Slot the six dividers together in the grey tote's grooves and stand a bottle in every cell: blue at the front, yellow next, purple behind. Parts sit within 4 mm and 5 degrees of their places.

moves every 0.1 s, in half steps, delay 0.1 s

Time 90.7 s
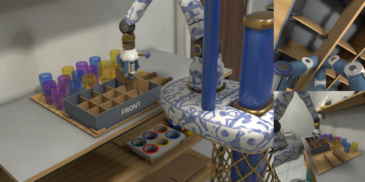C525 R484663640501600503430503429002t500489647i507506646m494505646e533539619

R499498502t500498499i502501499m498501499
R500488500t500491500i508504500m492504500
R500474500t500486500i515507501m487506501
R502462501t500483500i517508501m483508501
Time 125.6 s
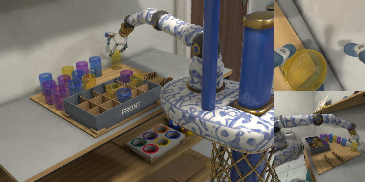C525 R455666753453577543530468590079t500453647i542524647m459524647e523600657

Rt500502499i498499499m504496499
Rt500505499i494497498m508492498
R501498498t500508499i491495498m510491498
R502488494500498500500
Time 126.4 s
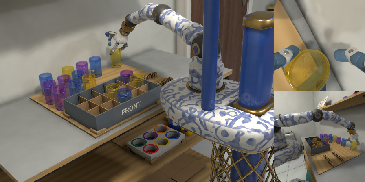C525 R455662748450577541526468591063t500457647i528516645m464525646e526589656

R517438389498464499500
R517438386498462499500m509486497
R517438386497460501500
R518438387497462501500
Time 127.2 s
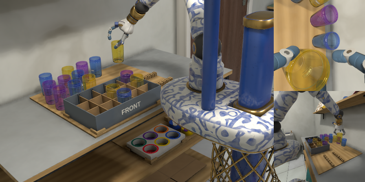C525 R462636702437576512478467592062t500457646i526515644m464525646e551550642

R509484436498480499500
R511496423498476499500
R515500402497468501500
R518502384497464501500
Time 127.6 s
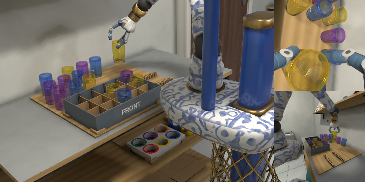C525 R464632685436576501463467587061t500457647i525515644m463524647e557544636

R519504375498464499500
R520504374498464499500
R519502375498462499500e524484475
R517502381497464501500e520488477
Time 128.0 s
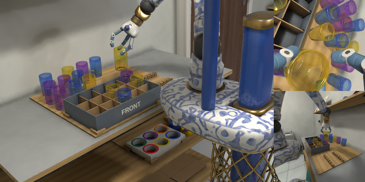C525 R469633659438577485442468574061t500457647i525514644m463524647e562539629

R515502395497468501500
R512502421498476499500
R506502451500484500500
R503500478
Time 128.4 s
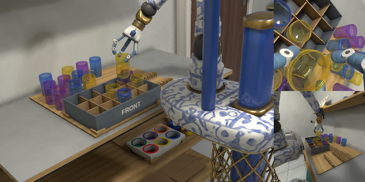C525 R472633636443577471427468560061t500457647i525514644m463524647e565536624

hold
R500498500498498499500
R500500500
hold
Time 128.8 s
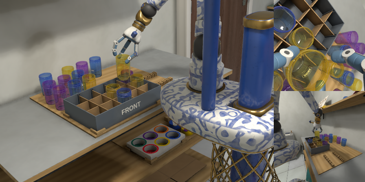C525 R473633634444576469424468557061t500457647i525514644m463524647e565535623

R500502500
R501514498
R503532499499500497500
R503556499
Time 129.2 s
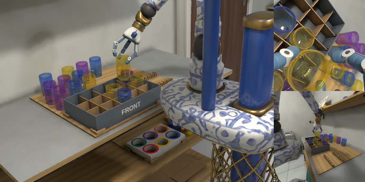C525 R473635633444576468424468557061t500457647i525514644m463524647e565536624

R502578501
R500590500
R500590500t500513498m510484497
R501574498501500498500
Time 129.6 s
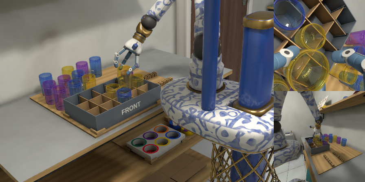C525 R473650633445577468424469557061t500457647i525514644m463524647e563545637

R501556498t500510498m508488498
R501538498t500503499m503496499
R502524501t500499500m501500500
Rt500498500i501501500m500501500
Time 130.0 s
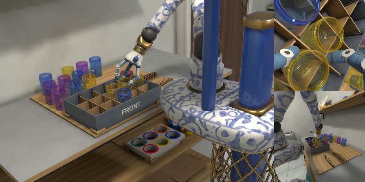C525 R473664633445577468424469557061t500457647i525514644m462524647e561554646

Rt500498500i502501500m499501500
Rt500498500i503502500m497500500
Rt500495500i508504501m494502500
Rt500493500i514508502m492502500
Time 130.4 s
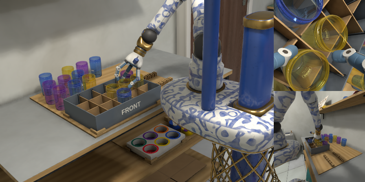C525 R473665633445577468424470557066t500454647i526515644m461526647e561554647

Ri513508502m495501500
Rt500499500i510506501m499499500
R500496500t500503500m502498500
R500482500t500503500
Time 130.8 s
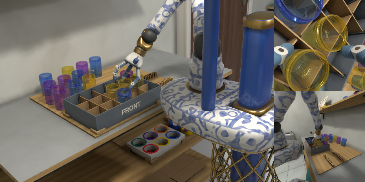C525 R473665633445577468424469557084t500448647i539523646m455527647e561554647

R498468499501500498500m502498500
R494466501504504493500
R491472503507508486500t500502500i499499501m502498500
R483486508513512470500t500503499i496497500m503498499
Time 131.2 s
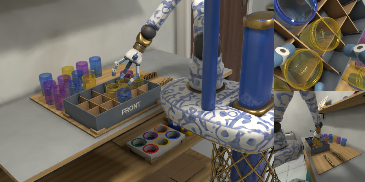C525 R473660633447579470424470557082t500451647i541524646m457525647e560549642

R473494511519516457500t500502500i499499500m501499500
R462494513524520451500t500503500i496498500m504498500
R459494518523520448500t500500501i501501500m500500501e382492411
R440496532520520449500
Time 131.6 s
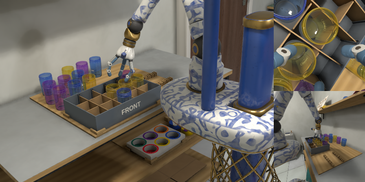C525 R468658636468594485424484563076t500453646i539523646m459523647e538539622

R418502546517520453500t500499500m499501500
R399506557514514468500
R390508563508506484500
R392510564
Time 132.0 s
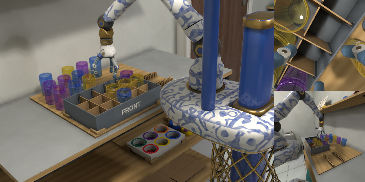C525 R453658645498600498430500571077t500453647i540523646m460523647e514549616

R397512561
R421510546
R450508531
R477504516
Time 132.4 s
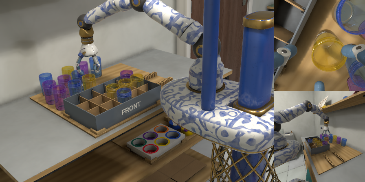C525 R432660657501600499430501572077t500453647i540523646m460524647e500570622

hold
R499500502
hold
hold
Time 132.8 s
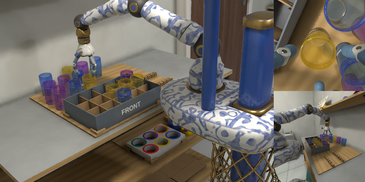C525 R429660659500600499430501572077t500453647i540523646m460524647e498574623

R502510497
R503520495
R503530495
R501534498t500503500i498498500m502498500
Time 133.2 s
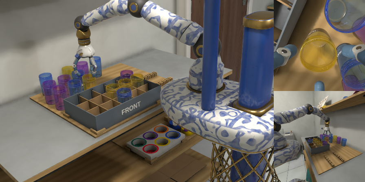C525 R429662658500600499430500572077t500453647i540523646m460524647e498574623

R501532498t500508500i493496500m507496500
R500526500t500512500i490494500m510494500
R500514500t500512500i490494500m511494500
Rt500502499i497498499m503498499
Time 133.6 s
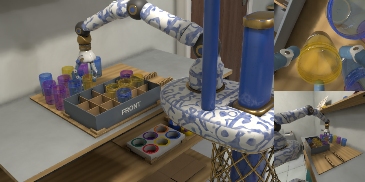C525 R429669658500600499430500572065t500460647i535520646m465520647e497577623

Rt500505498i493496498m507496498
Rt500508497i489493496m511493496
R501498498i489494497m511494497
R502484497
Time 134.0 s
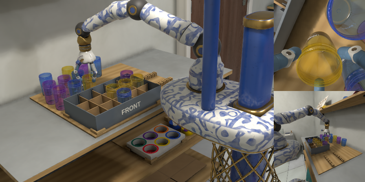C525 R429669658500600500430500572062t500461646i534520646m466519647e497577624

R503462492500498500500
R507428478500494500500i490494498
R513398463500490500500
R519382455500488500500
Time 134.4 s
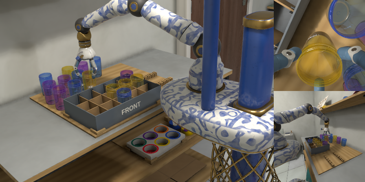C525 R430661656500600500429500570062t500461646i534520646m466519646e499571622

R519380450498486499500
R525402435499486497500
R530432416499486497500
R539468396500486500500
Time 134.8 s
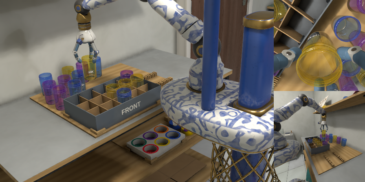C525 R434638645500600500422500563062t500461646i534520646m466519646e507554614

R543496382498488499500
R545512379498488499500
R540516390498488499500
R531512417498490499500
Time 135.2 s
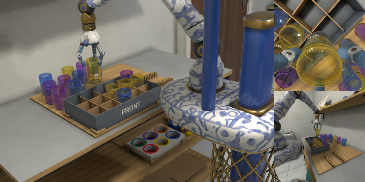C525 R443635621500600500417500555062t500461646i534520646m466519646e517542602

R520508449
R508504477
R503500492
hold
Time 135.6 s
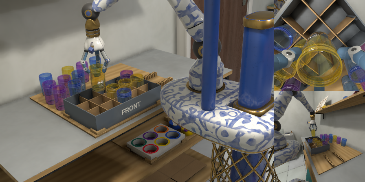C525 R448637608500600500414500552062t500461646i534520646m466519646e520538597

hold
R500514500
R502534501
R502558501
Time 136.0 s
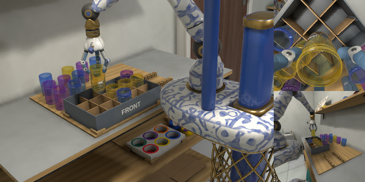C525 R448638608500600500414500552062t500461646i534520646m466519646e520538598

R500578500i491493497
R500590500500498500500
R500590500
R500574500
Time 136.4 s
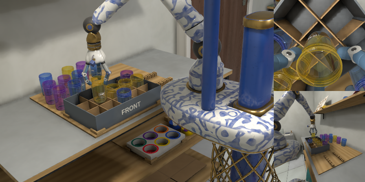C525 R448654608501600500414501551062t500461646i534519646m466519646e513543600

R501554498t500506499i493495498m507496498
R503536499t500502500i498498500m503498500
R502524501t500499500i501500500m499500500
Rt500499500i501501500m499501500
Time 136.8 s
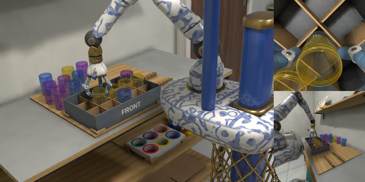C525 R448667608501600499414501551063t500461646i534519646m466519646e507549601

Rt500498500i501501500m498501500
Rt500498500i502502500m498501500
Rm498501500
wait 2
R500484500m499501500
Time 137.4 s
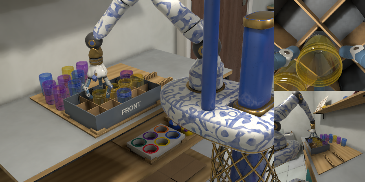C525 R448668608500600499414501551069t500457646i537521646m463521647e507549601

R500466500500502500500t500499500
R498454506499508502500
R493452514497514505500t500497500i503502500m497501500
R478468540497520508500t500492500i507504500m493504500
